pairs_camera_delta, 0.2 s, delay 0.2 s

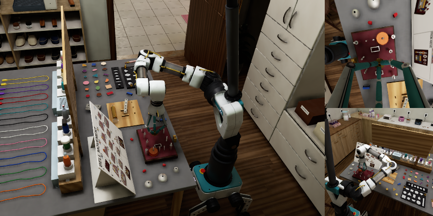R -39 125 1532, -6 74 67, -92 -31 26, 7, tips 0 -8 198, 10 6 199, -8 5 198. Base. Camera 1228, 6 -74 -67

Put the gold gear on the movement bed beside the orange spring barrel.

position x=+27 y=+46 z=-57 rotation rx=+0.0 ry=-6.7 rz=-5.8 grip=-7 thumb thumb_x=+0 thumb_y=+11 thumb_z=-4 index index_x=-16 index_y=-10 index_z=-7 middle middle_x=+16 middle_y=-7 middle_z=-7 | base forward=+0 left=+0 turn_left=+0.0
